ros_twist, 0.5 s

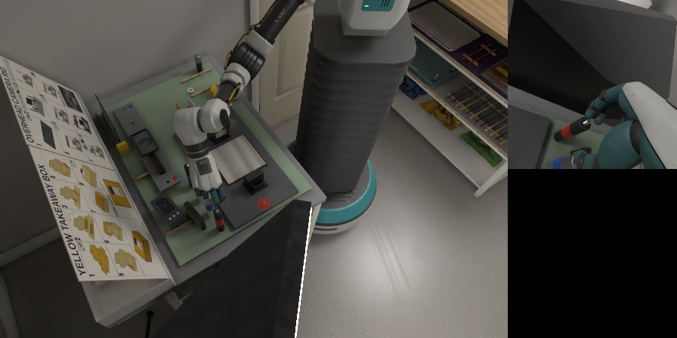R 553 -445 990, 0 1 -100, 92 39 0, 43, tips 15 18 124, 23 76 125, 6 76 125, -10 40 66, -22 39 59. Base. Camera 1063 -298 1948, -52 -4 -85, -6 100 -1

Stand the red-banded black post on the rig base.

twist: {linear: {x: 0.068, y: 0.011, z: 0.001}, angular: {x: 0.01, y: 0.00, z: -0.46}}
gripper: {position: 0.042}
thumb: {thumb_x: 0.000, thumb_y: 0.000, thumb_z: 0.000}
index: {index_x: 0.000, index_y: 0.000, index_z: 0.000}
middle: {middle_x: 0.000, middle_y: 0.000, middle_z: 0.000}
ring: {ring_x: 0.000, ring_y: 0.000, ring_z: 0.000}
little: {little_x: 0.000, little_y: 0.000, little_z: 0.000}
cmd_vel: {linear: {x: 0.000, y: 0.000}, angular: {z: 0.000}}
